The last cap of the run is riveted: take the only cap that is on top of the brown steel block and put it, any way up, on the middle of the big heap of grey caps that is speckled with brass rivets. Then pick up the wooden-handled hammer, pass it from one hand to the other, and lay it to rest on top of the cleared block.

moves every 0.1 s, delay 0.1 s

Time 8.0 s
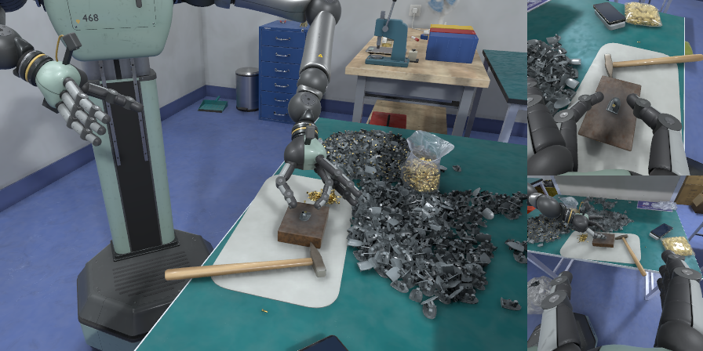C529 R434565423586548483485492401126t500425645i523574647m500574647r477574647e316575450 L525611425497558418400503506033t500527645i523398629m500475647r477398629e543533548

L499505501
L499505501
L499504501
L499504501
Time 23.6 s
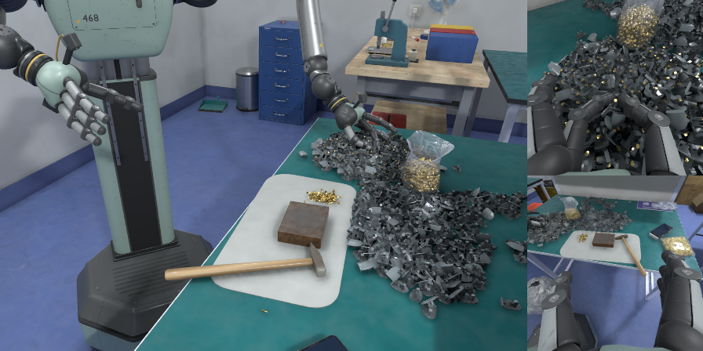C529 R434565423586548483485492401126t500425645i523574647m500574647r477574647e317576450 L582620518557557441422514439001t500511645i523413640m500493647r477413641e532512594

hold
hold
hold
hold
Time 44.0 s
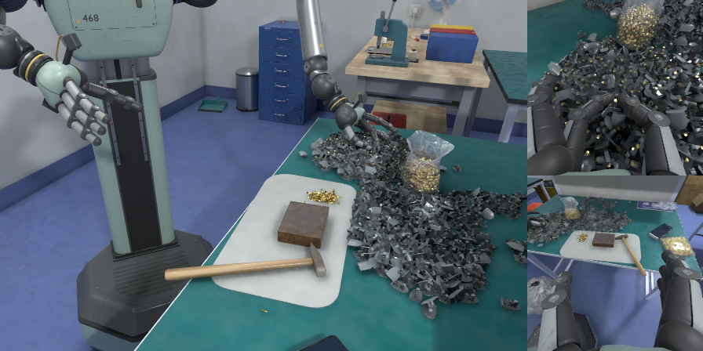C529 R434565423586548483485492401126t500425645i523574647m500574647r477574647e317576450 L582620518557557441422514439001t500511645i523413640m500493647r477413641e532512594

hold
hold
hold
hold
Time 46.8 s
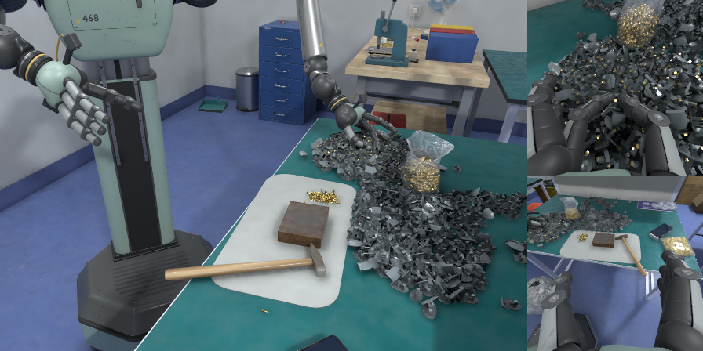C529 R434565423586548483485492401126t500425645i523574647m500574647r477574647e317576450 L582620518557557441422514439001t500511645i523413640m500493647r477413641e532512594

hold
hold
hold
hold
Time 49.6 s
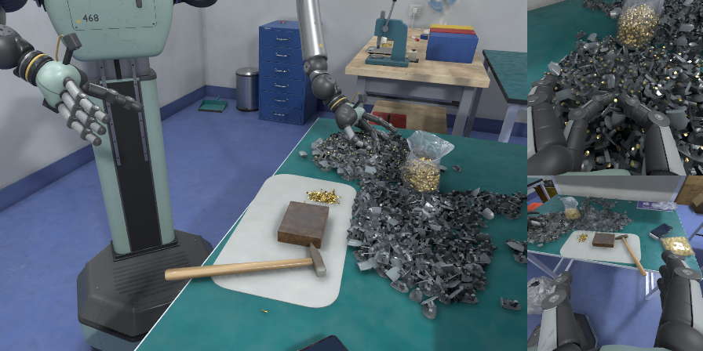C529 R434565423586548483485492401126t500425645i523574647m500574647r477574647e317576450 L582620518557557441422514439001t500511645i523413640m500493647r477413641e532512594

hold
hold
hold
hold
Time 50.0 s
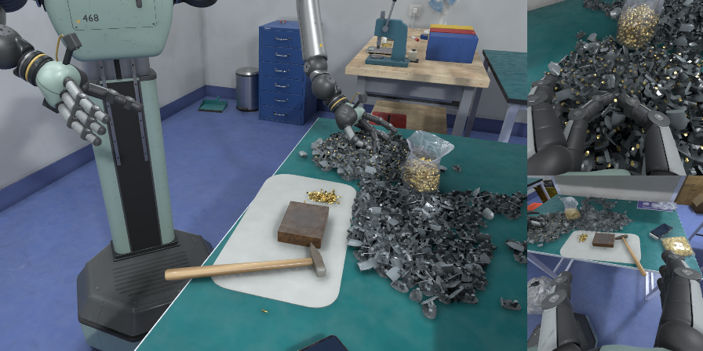C529 R434565423586548483485492401126t500425645i523574647m500574647r477574647e317576450 L582620518557557441422514439001t500511645i523413640m500493647r477413640e532512594

hold
hold
hold
hold
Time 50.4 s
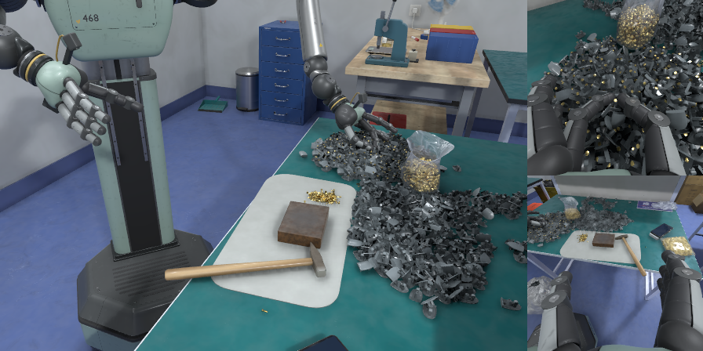C529 R434565423586548483485492401126t500425645i523574647m500574647r477574647e317576450 L582620518557557441422514439001t500511645i523413640m500493647r477413641e532512594

hold
hold
hold
hold
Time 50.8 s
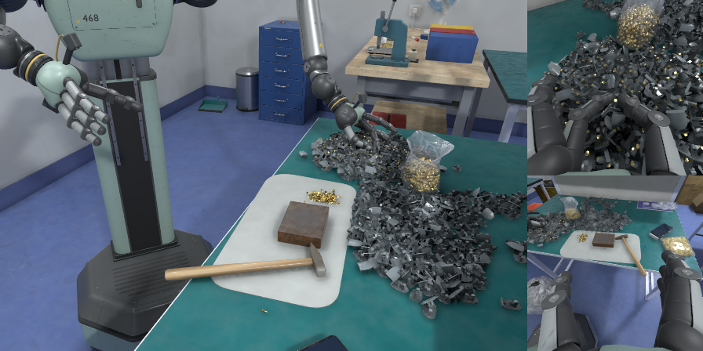C529 R434565423586548483485492401126t500425645i523574647m500574647r477574647e317576450 L582620518557557441422514439001t500511645i523413640m500493647r477413640e532512594

hold
hold
hold
hold
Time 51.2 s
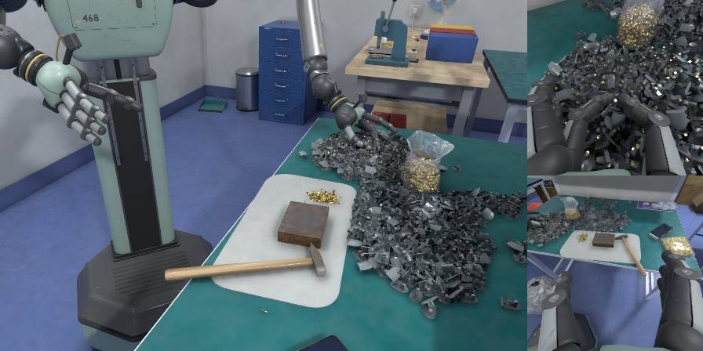C529 R434565423586548483485492401126t500425645i523574647m500574647r477574647e317576450 L582620518557557441422514439001t500511645i523413640m500493647r477413641e532512594

hold
hold
hold
hold
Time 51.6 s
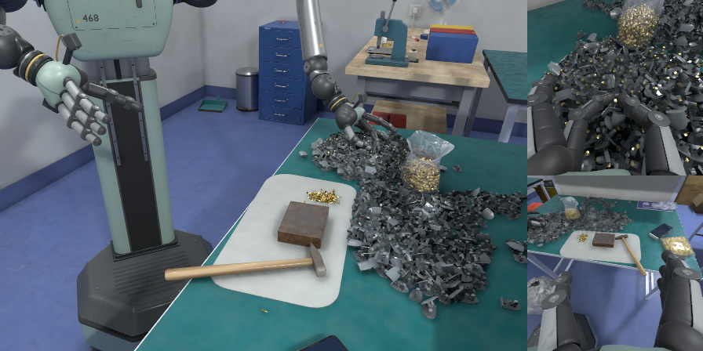C529 R434565423586548483485492401126t500425645i523574647m500574647r477574647e317576450 L582620518557557441422514439001t500511645i523413640m500493647r477413641e532512594

hold
hold
hold
hold
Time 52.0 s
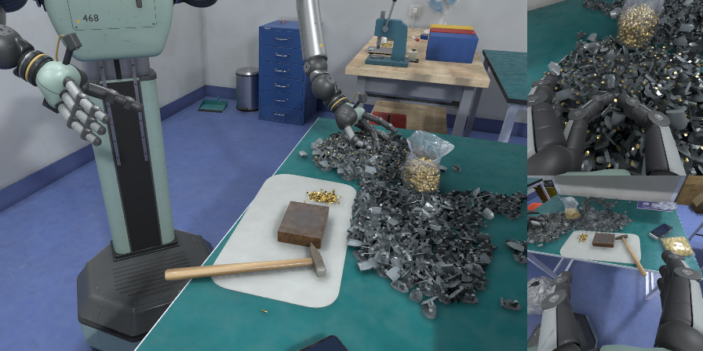C529 R434565423586548483485492401126t500425645i523574647m500574647r477574647e317576450 L582620518557557441422514439001t500511645i523413640m500493647r477413641e532512594

hold
hold
hold
hold
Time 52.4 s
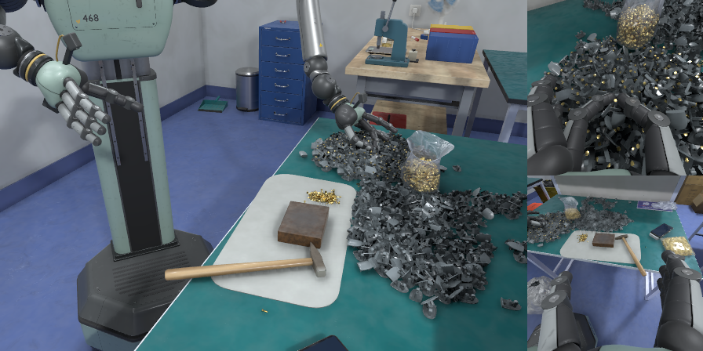C529 R434565423586548483485492401126t500425645i523574647m500574647r477574647e317576450 L582620518557557441422514439001t500511645i523413640m500493647r477413641e532512594

hold
hold
hold
hold
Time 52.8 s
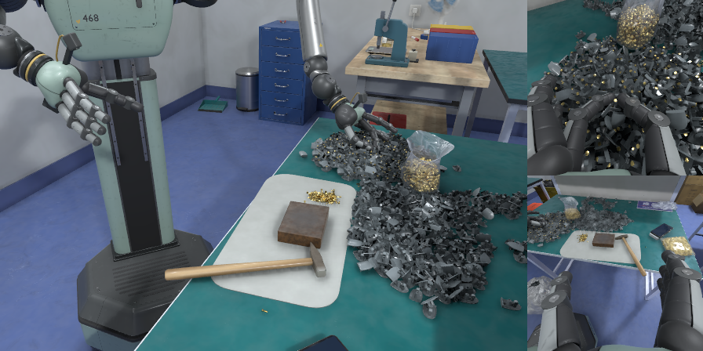C529 R434565423586548483485492401126t500425645i523574647m500574647r477574647e317576450 L582620518557557441422514439001t500511645i523413640m500493647r477413641e532512594

hold
hold
hold
hold
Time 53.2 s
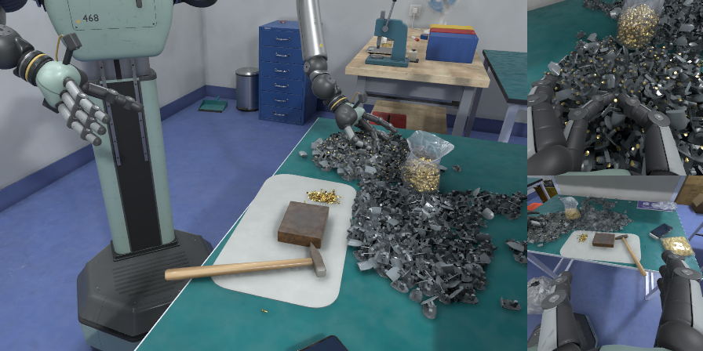C529 R434565423586548483485492401126t500425645i523574647m500574647r477574647e317576450 L582620518557557441422514439001t500511645i523413640m500493647r477413641e532512594

hold
hold
hold
hold
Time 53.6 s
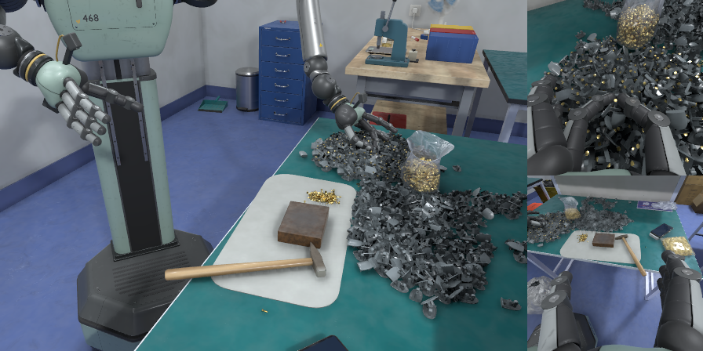C529 R434565423586548483485492401126t500425645i523574647m500574647r477574647e317576450 L582620518557557441422514439001t500511645i523413640m500493647r477413641e532512594

hold
hold
hold
hold
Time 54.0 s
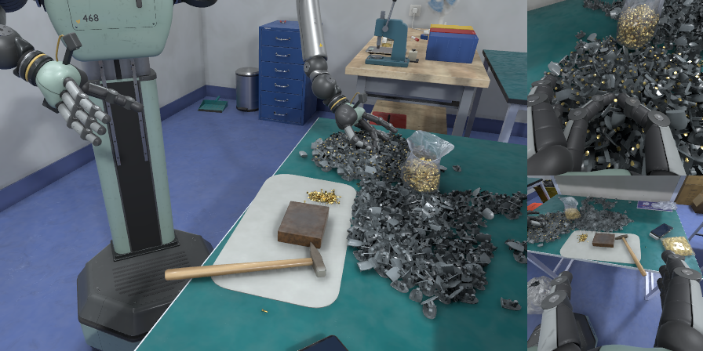C529 R434565423586548483485492401126t500425645i523574647m500574647r477574647e317576450 L582620518557557441422514439001t500511645i523413640m500493647r477413640e532512594

hold
hold
hold
hold
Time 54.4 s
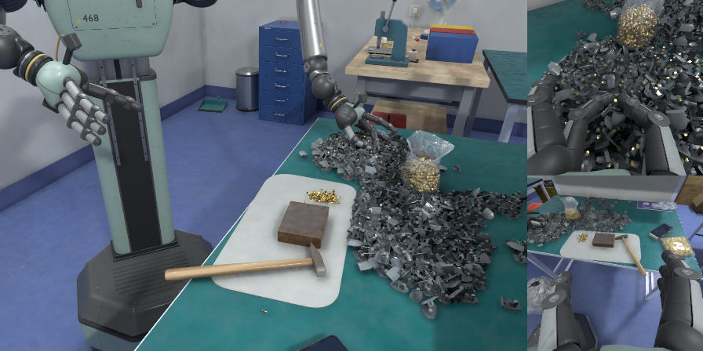C529 R434565423586548483485492401126t500425645i523574647m500574647r477574647e317576450 L582620518557557441422514439001t500511645i523413640m500493647r477413641e532512594

hold
hold
hold
hold
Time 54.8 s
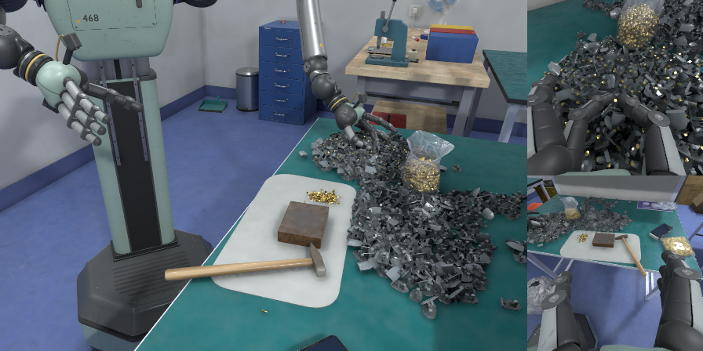C529 R434565423586548483485492401126t500425645i523574647m500574647r477574647e317576450 L582620518557557441422514439001t500511645i523413640m500493647r477413641e532512594

hold
hold
L499499501i500498499m500505497r500498499
Lt500504500i500494497m500497499r500494496
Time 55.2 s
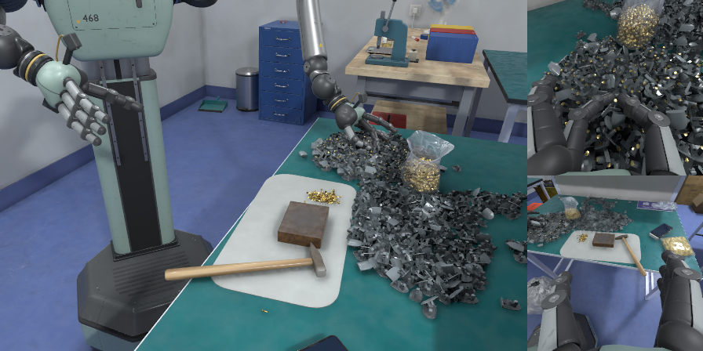C529 R434565423586548483485492401126t500425645i523574647m500574647r477574647e317576450 L582620518557557441422514439001t500511645i523413640m500493647r477413640e532512594

Lt500513500i500488492m500486500r500488492
Lt500517500i500487490m500480500r500487490
Lt500518500i500490492m500480500r500490492
Lt500516501m500484500
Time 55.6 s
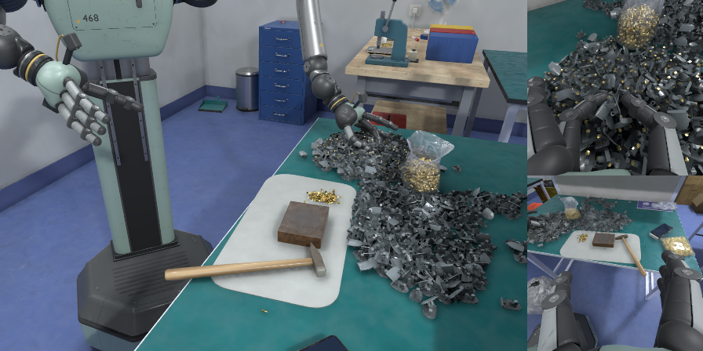C529 R434565423586548483485492401126t500425645i523574647m500574647r477574647e317576450 L582620519557557441422514439023t500521644i523401632m500480646r477401632e532512595

Lt500513501m500488500
Lt500511501r500496496
hold
Lr500497497
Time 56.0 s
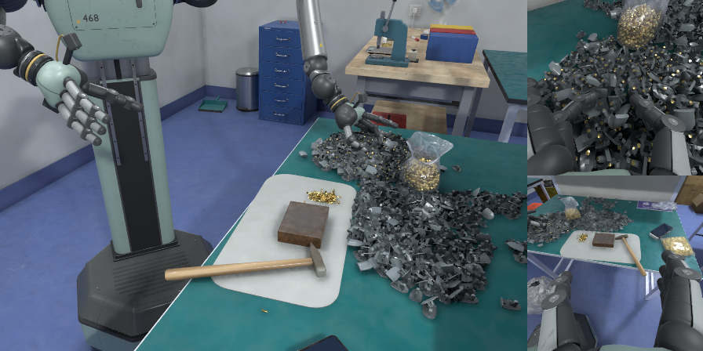C529 R434565423586548483485492401126t500425645i523574647m500574647r477574647e317576450 L582620519557557441422514439047t500532645i523397629m500467646r477400632e532512595

L499498500m500500501r500498498
Lt500503501m500501501
Lt500501501m500502501
Lm500503500
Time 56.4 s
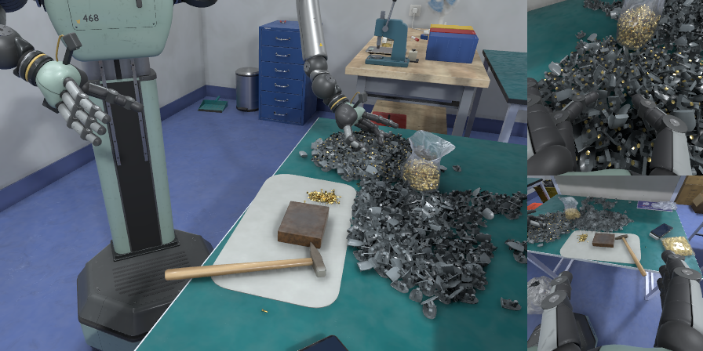C529 R434565423586548483485492401126t500425645i523574647m500574647r477574647e317576450 L582620519557557441422514439049t500534645i523397629m500467647r477402633e532512595

L499495500t500499500m500503500r500497498
L499486500t500499500m500503500
L499475500t500498500r500496496
L497464498500501500500t500497500m500502500
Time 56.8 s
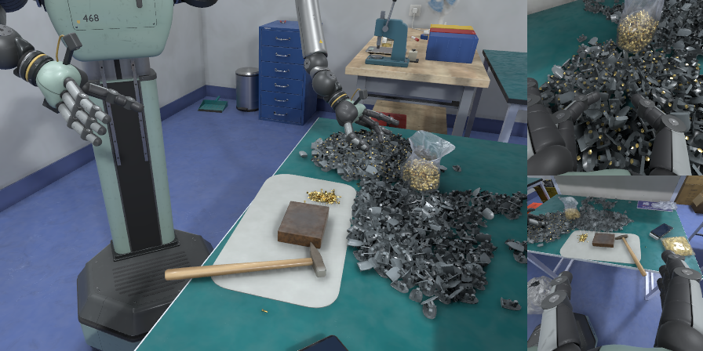C529 R434565423586548483485492401126t500425645i523574647m500574647r477574647e317576450 L582616518557557441422514439045t500533645i523397629m500471647r477400631e531510596

L493460490499504500500
L485467473498508501500
L478478458498512502500t500498500
L475488450498514502500
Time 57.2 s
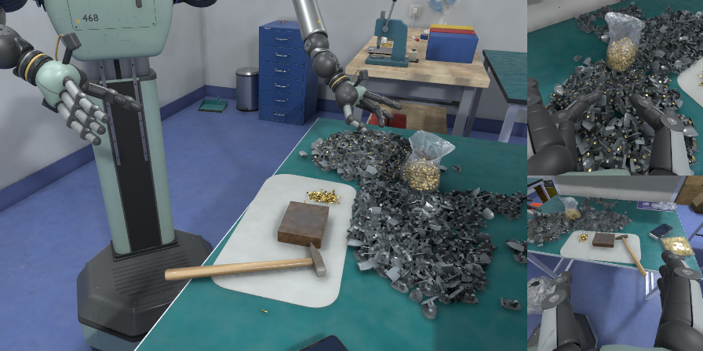C529 R434565423586548483485492401126t500425645i523574647m500574647r477574647e316576450 L577601510551557435417512446041t500531645i523397629m500472647r477398629e525503604

L474493449497514502500
L473494450497514502500
L472494449497515502500
L473494449498515502500
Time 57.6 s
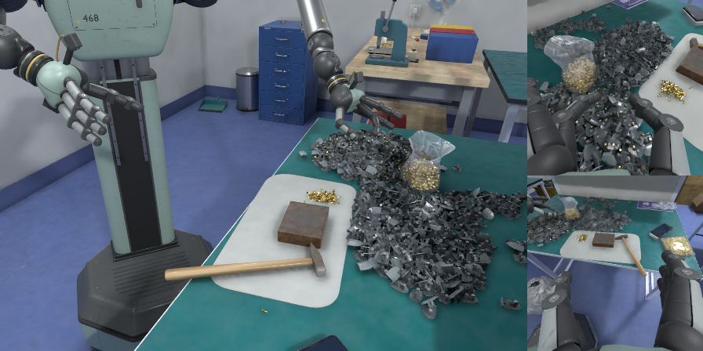C529 R434565423586548483485492401126t500425645i523574647m500574647r477574647e317576450 L566598487534556424407508464040t500530645i523397629m500472647r477398629e530507598

L473494448498514502500
L473495449497514503500
L474495450497514502500
L475495454498513502500
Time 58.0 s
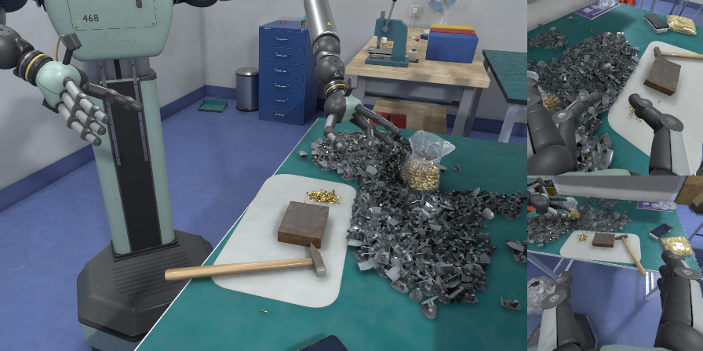C529 R434565423586548483485492401126t500425645i523574647m500574647r477574647e317576450 L555597464514554417401504485040t500530645i523397629m500472647r477398629e536514587

L477494457498512502500
L480495463498511501500
L482496468498510501500
L485496474499507501500
